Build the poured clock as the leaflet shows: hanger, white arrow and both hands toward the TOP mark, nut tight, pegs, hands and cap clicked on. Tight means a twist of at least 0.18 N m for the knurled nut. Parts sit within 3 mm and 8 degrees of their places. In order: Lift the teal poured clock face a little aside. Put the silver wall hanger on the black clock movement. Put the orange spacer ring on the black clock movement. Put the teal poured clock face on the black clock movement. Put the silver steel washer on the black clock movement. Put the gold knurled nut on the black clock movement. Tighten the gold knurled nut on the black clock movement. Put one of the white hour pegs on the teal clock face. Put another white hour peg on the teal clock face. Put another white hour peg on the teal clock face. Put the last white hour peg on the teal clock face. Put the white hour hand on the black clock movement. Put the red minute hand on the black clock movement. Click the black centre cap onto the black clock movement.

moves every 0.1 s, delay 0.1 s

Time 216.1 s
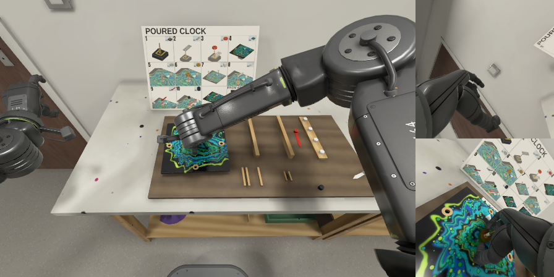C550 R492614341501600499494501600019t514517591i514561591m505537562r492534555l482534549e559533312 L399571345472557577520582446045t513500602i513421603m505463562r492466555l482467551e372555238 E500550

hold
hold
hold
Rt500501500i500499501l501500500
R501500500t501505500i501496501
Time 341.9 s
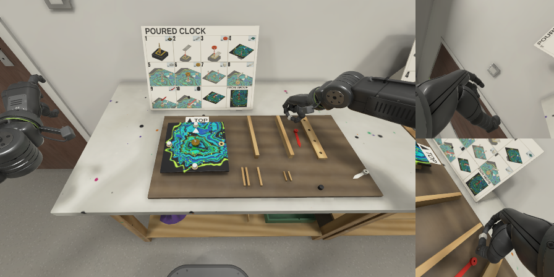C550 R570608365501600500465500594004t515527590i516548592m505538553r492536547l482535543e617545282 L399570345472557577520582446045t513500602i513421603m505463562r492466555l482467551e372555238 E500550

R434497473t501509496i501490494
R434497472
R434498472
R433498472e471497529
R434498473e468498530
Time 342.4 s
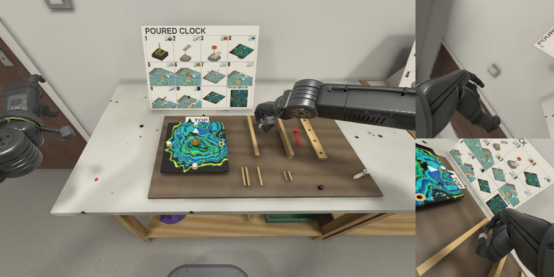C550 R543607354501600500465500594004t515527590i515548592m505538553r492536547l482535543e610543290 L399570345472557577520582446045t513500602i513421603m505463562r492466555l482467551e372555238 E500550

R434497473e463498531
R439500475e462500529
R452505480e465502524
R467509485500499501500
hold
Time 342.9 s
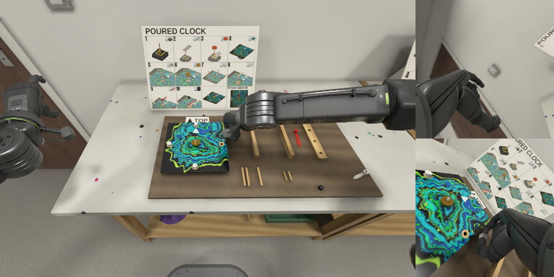C550 R517607344501600500465500594004t515527591i515548592m505538553r492536547l482535543e596543302 L399571345472557577520582446045t513500602i513421603m505463562r492466555l482467551e372555238 E500550

R493504495t501506498i502493496m500500499
R499501498t500503499i501495497
Rt500504499m500500501
Rr500500501l500500501
Rm500499502
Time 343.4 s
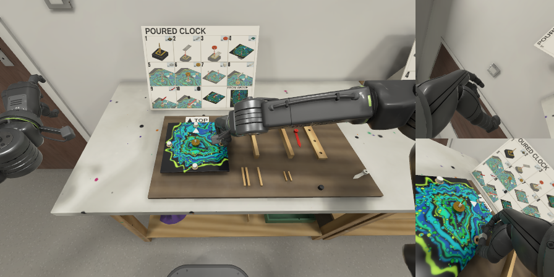C550 R512609342500600500464500593004t515527591i515548592m505538553r492536547l482535543e592544304 L399570345472557577520582446045t513500602i513421603m505463562r492466555l482467551e372555238 E500550

hold
Rt501505498
R503499499i501494497
Rm500500499
Rr500500499
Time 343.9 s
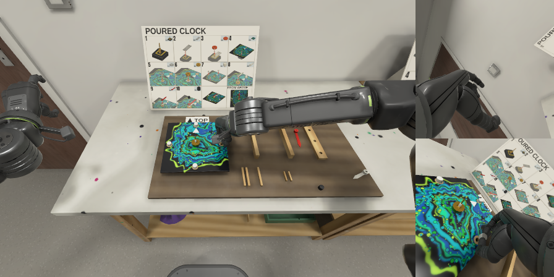C550 R513609342500600500464500593003t515527591i515548592m506537554r492536548l482535544e592544304 L399570345472557577520582446045t513500602i513421603m505463562r492466555l482467551e372555238 E500550

Rm500501499l500500499
R501500500t500506498
hold
Ri501493496m500500499
R500501499
R500503499
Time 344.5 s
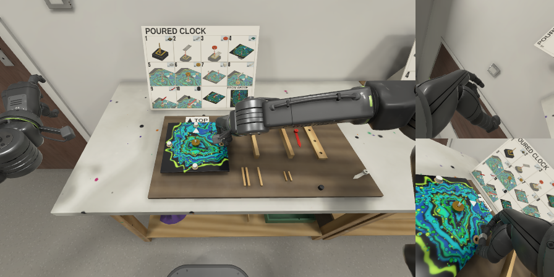C550 R513609343500600500464500593004t515527591i515548592m505538553r492536547l481535543e593544303 L399570345472557577520582446045t513500602i513421603m505463562r492466555l482467551e372555238 E500550

R500506500
R501507500
R501506499
R501505499
hold
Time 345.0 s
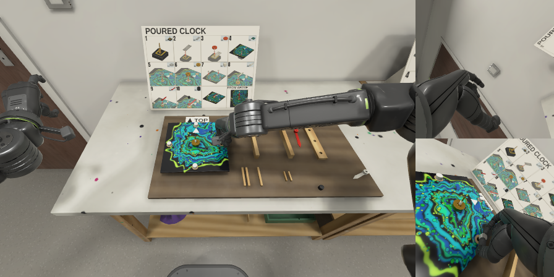C550 R513612343500600500464500593004t515527591i515548592m506538552r492536547l481535543e592545304 L399570345472557577520582446045t513500602i513421603m505463562r492466555l482467551e372555238 E500550

R501499499
hold
hold
hold
hold
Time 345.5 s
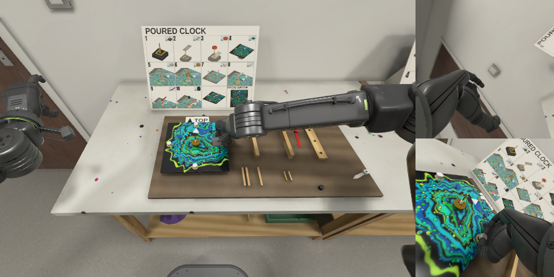C550 R513612343500600500464500593004t515527591i515548592m506538552r492536547l481535543e592546304 L399571345472557577520582446045t513500602i513421603m505463562r492466555l482467551e372555238 E500550

hold
R500499499
R500500499t502509496i502491495
R499502499
R500504498t501509496
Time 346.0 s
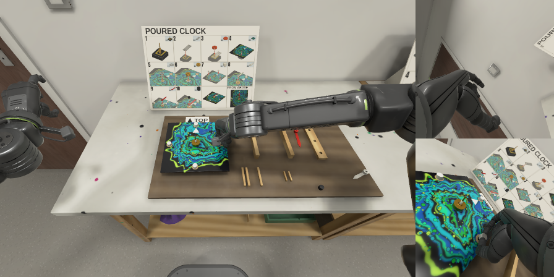C550 R513612343500600500464500593004t515527591i515548592m506538552r492536547l481535543e592546304 L399570345472557577520582446045t513500602i513421603m505463562r492466555l482467551e372555238 E500550

R500506498
R500508499t501510496i501490494
R500509499t502511495i502488493
R500510499t502513495
R501509499t502512495
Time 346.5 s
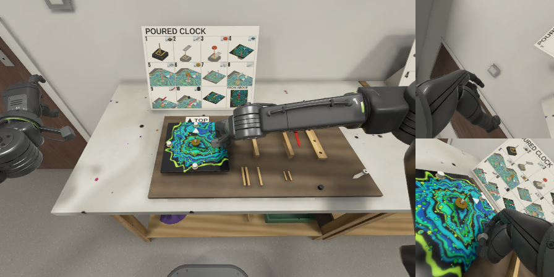C550 R512613343500600500464500593004t515526590i515548592m506538552r492536547l481535543e592547305 L399570346472557577520582446045t513500602i513421603m505463562r492466555l482467551e372555238 E500550

hold
hold
hold
R501500499
hold
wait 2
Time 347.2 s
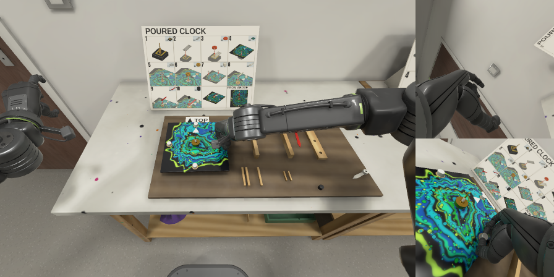C550 R513614343500600500464500593004t515526590i515548592m506538552r492536547l481535543e592547304 L399571346472557577520582446045t513500602i513421603m505463562r492466555l482467551e372555238 E500550

R501499499
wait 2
Rt502513494
R501500499t502510496i502492495
R501503499t500503499i500497499
R500505498t500499500i500501500
Rt499498500
Rt500497500i500502500
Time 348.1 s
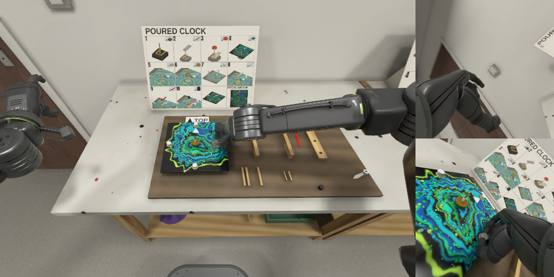C550 R513614343500600500464500593004t515526590i515548592m506538552r492536547l481535543e592548304 L399570345472557577520582446045t513500602i513421603m505463562r492466555l482467551e372555238 E500550

Rt500497501i500503501
Rt499493501i498510501m500499502r500500501l500500501
Rt499492501i498512501m500500505l501498502
R501503499t499491501i498512501m500500505r500498505l501498505
Ri499509501m500500505r500499503l500499503
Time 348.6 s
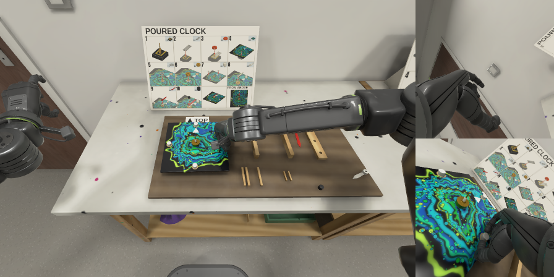C550 R512615343500600500464500593013t514520590i515556590m506537556r492536548l482534544e592548305 L399570346472557577520582446045t513500602i513421603m505463562r492466555l482467551e372555238 E500550

Rt500499502i499504502m500499506r500499506l500499505
Rt500503500i500497500m500499504l500500503
R502500499t501508499i501492499m499500500r500500501l501500500
R502489499t501511497i502488496m500500497r500500498
R507478499t501511497i502490497
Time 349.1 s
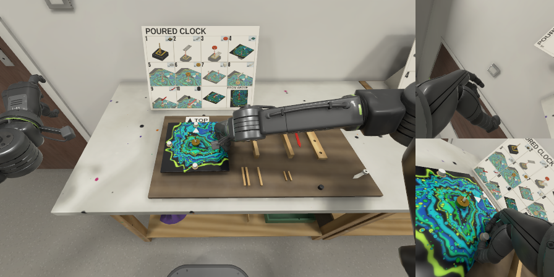C550 R513615343500600500464500593011t514522589i515554590m505537560r492534554l482533549e592548305 L399570346472557577520582446045t513500602i513421603m505463562r492466555l482467551e372555238 E500550

R523474495501499500500t500497502i499505503m500500502r500500502l500500502
R543479490500498500500m500499503r500500502l500500501e539487472
R560487487500497500500l500500502e552492459
R570495485500496500500m500500502r500500501e556497449
R574499484500496500500m500501501e554502442
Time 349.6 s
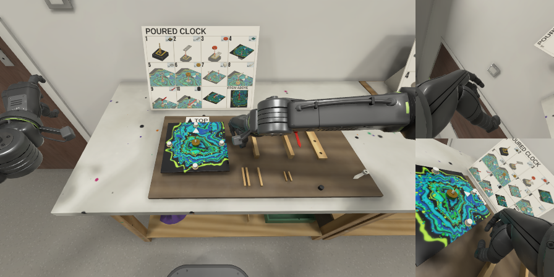C550 R526607340500600500462500593012t514522590i514557592m505536562r492534554l482533549e603544297 L399571345472557577520582446045t513500602i513421603m505463562r492466555l482467551e372555238 E500550

R575501484500496500500
R575501484499496500500
R575502484499495500500
R575502483499495500500
R575502484500496500500
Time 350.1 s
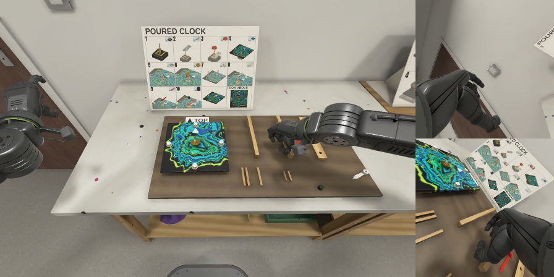C550 R557608334500600500456500590013t514521591i514557592m505536562r492534555l482533550e623546271 L399571345472557577520582446045t513500602i513421603m505463562r492466555l482467551e372555238 E500550

R575502484500496499500
R575501484500496499500
R575501484500496499500
R575501484500496500500e502515453
R575502484500495500500e500514461
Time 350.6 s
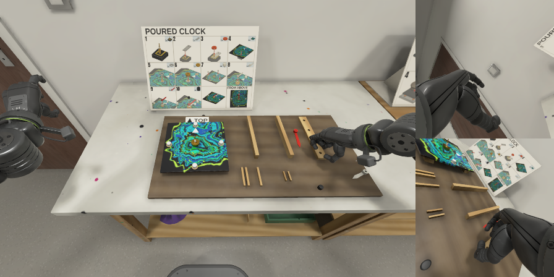C550 R587608328500600500451500587013t514521591i514557592m505536562r492534555l482533550e631553244 L399571346472557577520582446045t513500602i513421603m505463562r492466555l482467551e372555238 E500550

R575501484500495500500e499512468
R574501484500495499500e498511477
R569503485500496499500
R550510489
R530516493
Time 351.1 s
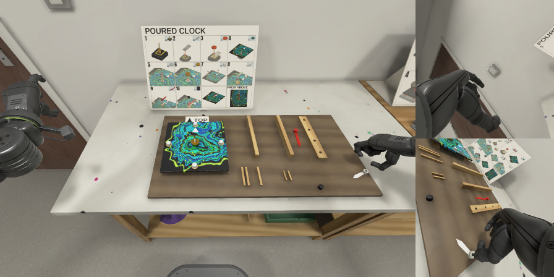C550 R617609322499600501446499584013t514521591i514557592m505536562r492534555l482533550e630557231 L399570346472557577520582446045t513500602i513421603m505463562r492466555l482467551e372555238 E500550

R514514497
R505508498
hold
hold
hold
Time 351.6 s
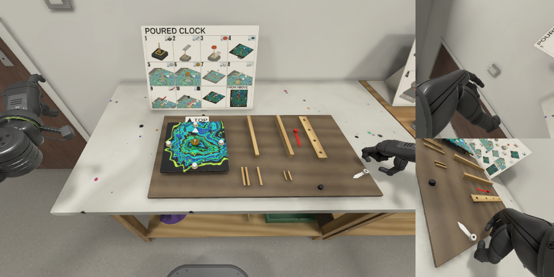C550 R622613321500600500445500584013t514521591i514557592m505536562r492534555l482533550e630558230 L399570346472557577520582446045t513500602i513421603m505463562r492466555l482467551e372555238 E500550

hold
hold
R499499500
R498499500
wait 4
R499501498
R497502497
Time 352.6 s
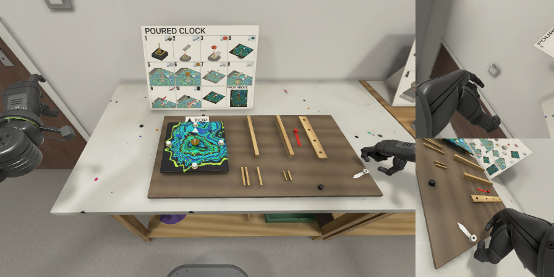C550 R622613321500600500445500584013t514521591i514557592m505536562r492534555l482533550e630558231 L399570346472557577520582446045t513500602i513421603m505463562r492466555l482467551e372555238 E500550

R496504496
R496505496
R497506497500501500500
R498506498
R499506498
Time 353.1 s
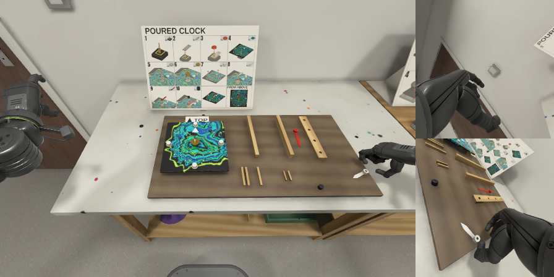C550 R621615320500600500445500584013t514521591i514557592m505536562r492534555l482533550e630558230 L399570346472557577520582446045t513500602i513421603m505463562r492466555l482467551e372555238 E500550

R499507498
R499507499
R500507499
R500507499
R500507499
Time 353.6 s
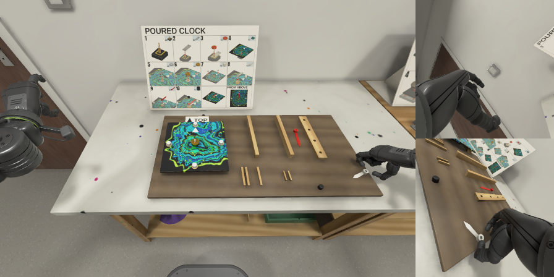C550 R620618320500600500446500584013t514521591i514557592m505536562r492534555l482533550e630558230 L399570346472557577520582446045t513500602i513421603m505463562r492466555l482467551e372555238 E500550

R500507499
R500506499
R499505499
R499504499
hold
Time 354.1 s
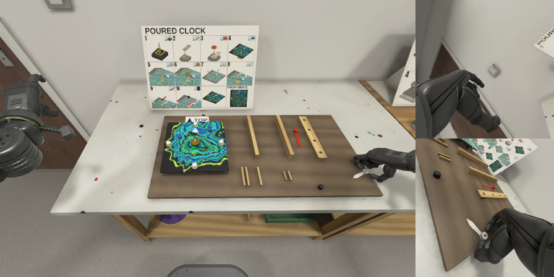C550 R620621320500600500446500584013t514521591i514557592m505536562r492534555l482533550e630558231 L399570346472557577520582446045t513500602i513421603m505463562r492466555l482467551e372555238 E500550

R500502499
Ri500501500
R500499499
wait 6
Rt500503500i500497500
Rt500505500i500495500
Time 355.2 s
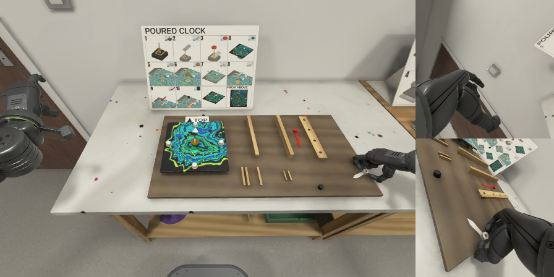C550 R620621320500600500446500584013t514521591i514558591m505537562r492534555l482533550e630557231 L399570346472557577520582446045t513500602i513421603m505463562r492466555l482467551e372555238 E500550

hold
Ri500495500
Ri500495500
Rt500501500i500495500
Rt500502500i500495500
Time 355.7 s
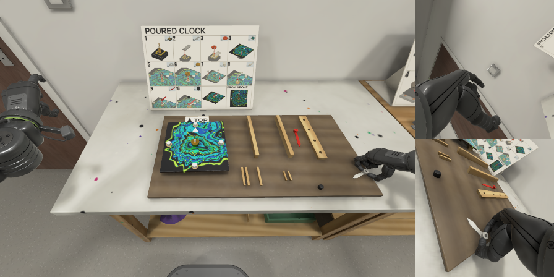C550 R620621320500600500446500584005t514526591i515551592m505536562r492534555l482533550e630557231 L399570346472557577520582446045t513500602i513421603m505463562r492466555l482467551e372555238 E500550

R500500499t500499499i500499499
R500501499t501502498i501497498m500500498r500500499l500500499
Rt501503497i501497497m500500497r500500497l500500498
Rt501505498i501496498
Rm500500497l501500498
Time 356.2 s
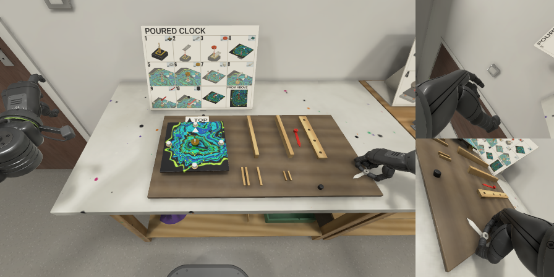C550 R620622320500600500446500584004t515526589i516549591m505537560r492534553l482533549e630557231 L399570346472557577520582446045t513500602i513421603m505463562r492466555l482467551e372555238 E500550

R499501499m500500497r500500498l501500498
Ri500496499r500500498
Rm500500497r499500498l500500498
hold
R500501499m500500497r500500498l500500498
hold
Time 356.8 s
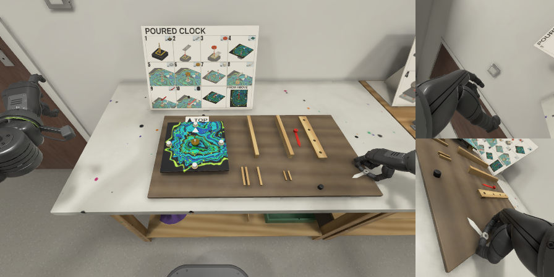C550 R620622320500600500446500584004t515527590i515549591m505537556r491534550l482533546e631557231 L399570346472557577520582446045t513500602i513421603m505463562r492466555l482467551e372555238 E500550

hold
R500496499
R500492499m500501499r499501499l500501499
R500485499
R500478499
R500472499
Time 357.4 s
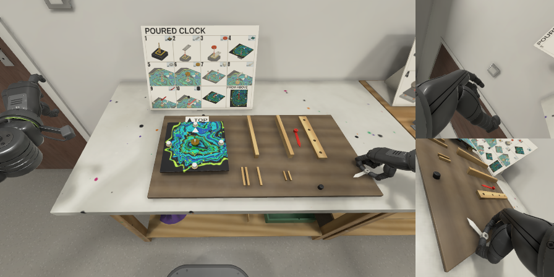C550 R620620320500600500446500584004t515527590i515549591m505537553r491535548l482534544e630557230 L399570346472557577520582446045t513500602i513421603m505463562r492466555l482467551e372555238 E500550

R500468499t500505499i501495498r500501499l500501500
R499466500
R499465500
R499465499
R500467499
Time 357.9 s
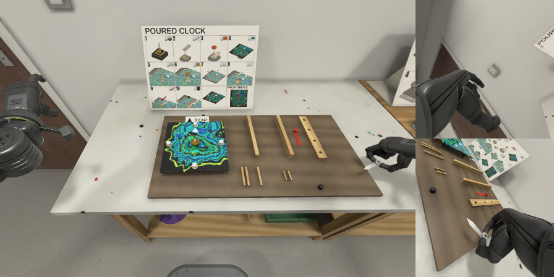C550 R620607320500600500446500584004t515527590i515549592m505538553r491535547l482535543e630557229 L399570346472557577520582446045t513500602i513421603m505463562r492466555l482467551e372555238 E500550

R500477499
R500487499
hold
hold
hold
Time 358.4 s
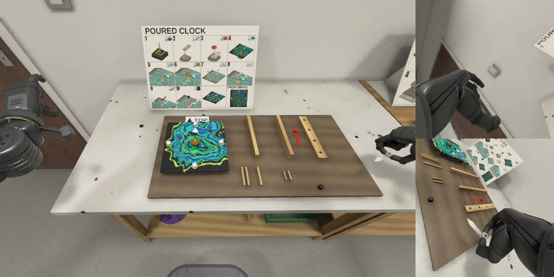C550 R620599320500600500446500584004t514527590i515549592m505538553r491536547l482535543e630557228 L399570346472557577520582446045t513500602i513421603m505463562r492466555l482467551e372555238 E500550

B500501500
B500509501
B500524502
B501539502
B501548503
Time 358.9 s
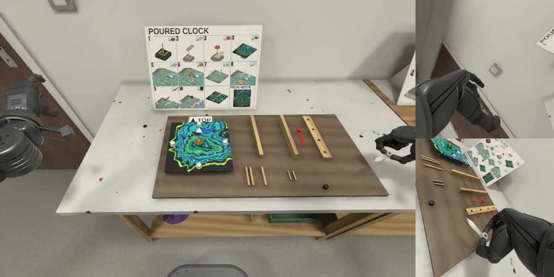C550 R619599320499600500446499584004t514527590i515549592m505538553r491536547l482535543e630557228 L398569346471557577519582446045t513500602i513421603m505463562r492466555l482467551e371555238 E500550

B501550504
B501545503
B500533502
B500517501
hold
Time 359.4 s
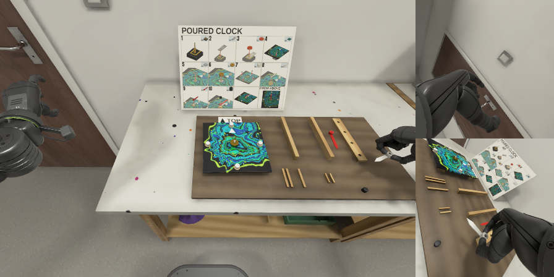C550 R621598320501600500446500584004t514527590i515549592m505538553r491536547l482535543e633557228 L400571346472558577520582446045t513500602i513421603m505463562r492466555l482467551e375555238 E500550

hold
hold
hold
hold
hold
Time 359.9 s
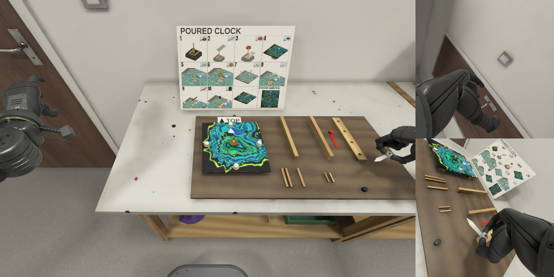C550 R620599320500600500446500584004t514527590i515549592m505538553r491536547l482535543e630557228 L399570346472557577520582446045t513500602i513421603m505463562r492466555l482467551e372555238 E500550

hold
hold
R478500504500513500500
R454500509500526500500
R435500512500535500500
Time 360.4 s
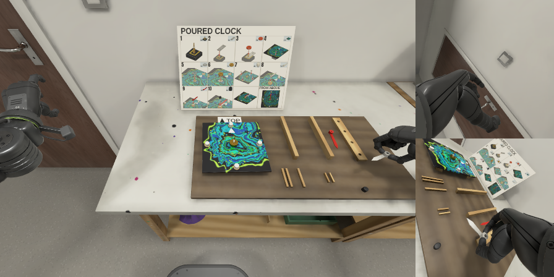C550 R617599321500600499452501588004t514527590i515549592m505538553r491536547l482535543e630557228 L399570346472557577520582446045t513500602i513421603m505463562r492466555l482467551e372555238 E500550

R428500514501538500500
R426499515501540501500
R426500515502541501500
R427499515502541501500
R428499515503541501500e482476594 Le499500500
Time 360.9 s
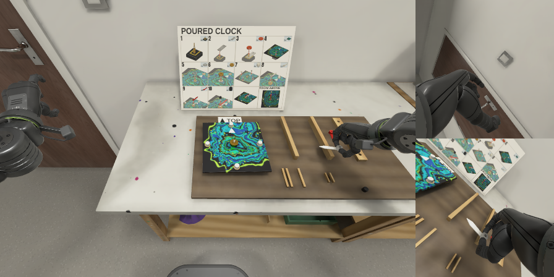C550 R588600327501600498505502600004t514527590i515549592m505538553r491536547l482535543e631553240 L399570346472557577520582446045t513500602i513421603m505463562r492466555l482467551e372555238 E500550

R430500514502538501500e466453602
R436499513502536500500e447428600
R441498513501536499500e423413594
R442498513501538498500e402416584
R438498514501540498500e387432572
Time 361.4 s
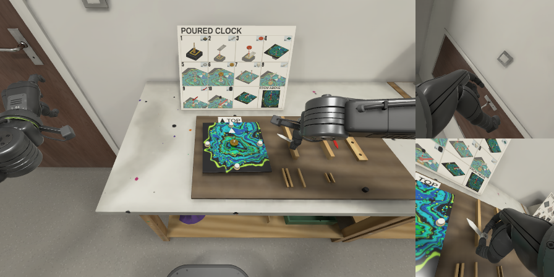C550 R560600333499600499554502584004t514527590i515549592m505538553r491536547l482535543e616533279 L399570345471557577520582446045t513500602i513421603m505463562r492466555l482467551e372555238 E500550

R433499514501541498500e381452557
R429499514501541499500e382469542
R427499514501541500500e385482528
R435503511501535501500e402494517
R451510507501526501500e428505511
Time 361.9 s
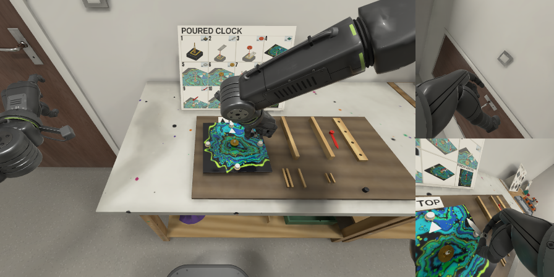C550 R534600339501600500592499540004t514527590i515549592m505538553r491536547l482535543e570512302 L399570345472557577520582446045t513500602i513421603m505463562r492466555l482467551e372555238 E500550

R470512503500516501500e457510507
R487509501
hold
hold
hold
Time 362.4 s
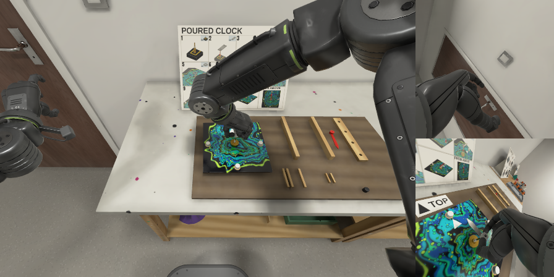C550 R523603341500600500598500522004t514527590i515549592m505538553r491536547l482535543e551514305 L400570345472557577520582446045t513500602i513421603m505463562r492466555l482467551e372555238 E500550

hold
hold
hold
R503500499
hold
hold
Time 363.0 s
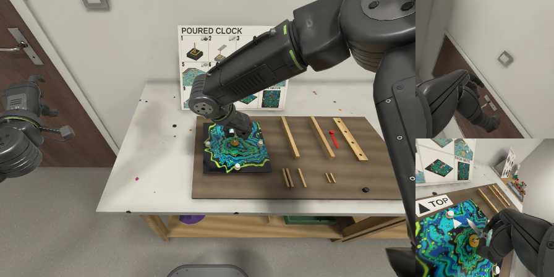C550 R523603341500600500597500522004t514527590i515549592m505538553r491536547l482535543e551514305 L399570345472557577520582446045t513500602i513421603m505463562r492466555l482467551e372555238 E500550

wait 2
R501501499
R500503499e496501500
R500505499e493500500
R500506499e493501500
R501506499
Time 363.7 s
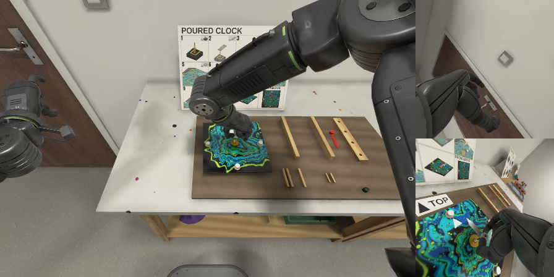C550 R523604341500600500597500522004t514527590i515549592m505538553r491536547l482535543e551514305 L399570345472557577520582446045t513500602i513421603m505463562r492466555l482467551e372555238 E500550

R501507499
R501507499
R501507499
R501506499
R501505499
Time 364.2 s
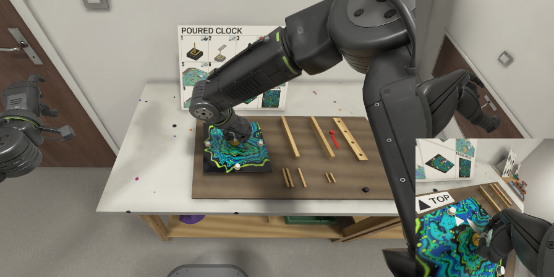C550 R523607341500600500597500522004t514527590i515549592m505538553r491536547l482535543e549516305 L399570345472557577520582446045t513500602i513421603m505463562r492466555l482467551e372555238 E500550

R501504499
R501503499
R501503499
R501503499
R501503499
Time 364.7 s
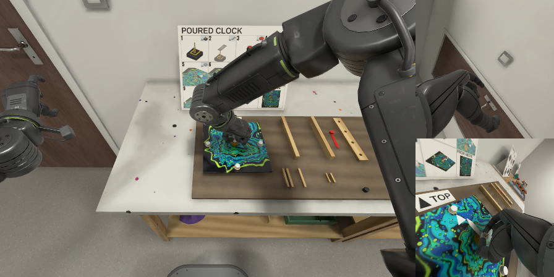C550 R523609341500600500597500522004t514527590i515549592m505538553r491536547l482535543e549517306 L399570345472557577520582446045t513500602i513421603m505463562r492466555l482467551e372555238 E500550

R501503499
R501503499
R501503499
R501502499t501504499i501494497
R501502499
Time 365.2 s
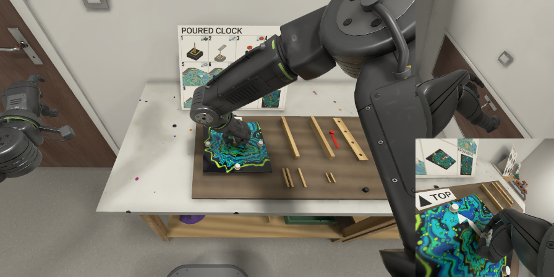C550 R523611341500600500597500522004t514527590i515549592m505538553r491536547l482535543e549518306 L399570345472557577520582446045t513500602i513421603m505463562r492466555l482467551e372555238 E500550

R501500499
hold
hold
hold
hold
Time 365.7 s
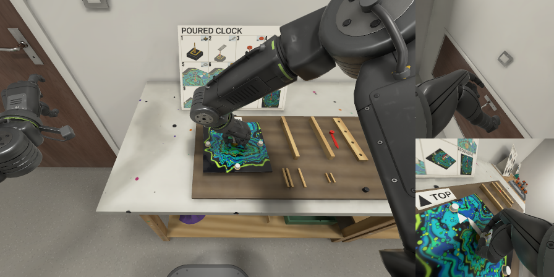C550 R523611341500600500597500522004t515526591i515548591m505538553r491536547l482535543e549518306 L399570345472557577520582446045t513500602i513421603m505463562r492466555l482467551e372555238 E500550

hold
Ri501495498
Rt500502500i500498499
Rt500499500i500500499
Ri500501500
Rt500498500i500502500
Rt500498500i500502500
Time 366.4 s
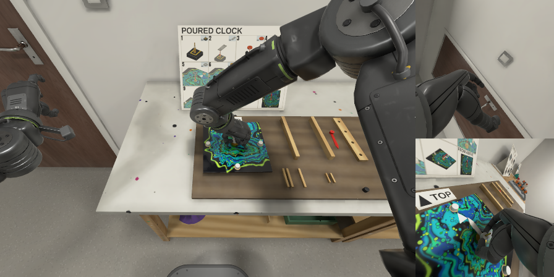C550 R523611341500600500597500522006t515525591i515549591m505538553r491536547l482535543e549518306 L399570345472557577520582446045t513500602i513421603m505463562r492466555l482467551e372555238 E500550

R501499499t500496500i500504500
Rt500498500i499504500m500500501r500500501l500500501
Rt500500499m500499505r500499504l500498502
Rt500502500m500500505r500499503l500499502
Ri500501500m500500505r500499506l501498504
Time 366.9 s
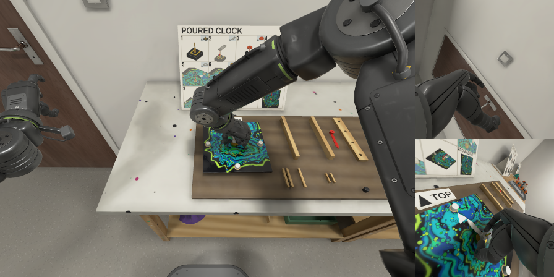C550 R523611341500600500597500522010t515523591i515554591m505537556r491535550l481534545e549518306 L399570345472557577520582446045t513500602i513421603m505463562r492466555l482467551e372555238 E500550

R501498499m500500505
R501495499l501499503
R501493498r500500502
R502491498m500500501l500500501
R502492497l500500501
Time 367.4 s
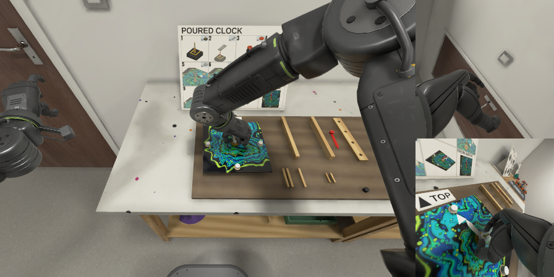C550 R523609341500600500597500522009t515524591i515555592m505537562r491534555l482532549e549517306 L399570345472557577520582446045t513500602i513421603m505463562r492466555l482467551e372555238 E500550

hold
hold
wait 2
Rt500505500i501495500
hold
hold
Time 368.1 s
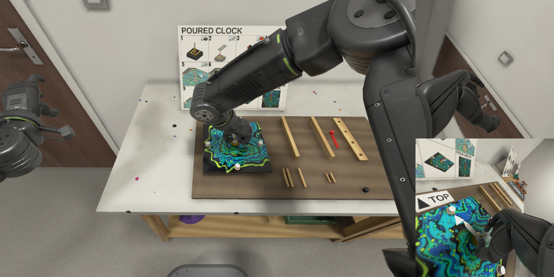C550 R523608340500600500597500522008t515525591i515554592m505537562r492534555l482532550e550516305 L399570345472557577520582446045t513500602i513421603m505463562r492466555l482467551e372555238 E500550

Ri500496500
hold
Ri500498500
Rt500501499i500497499
Rt501507496i502492496m500500498r500500498l500501499
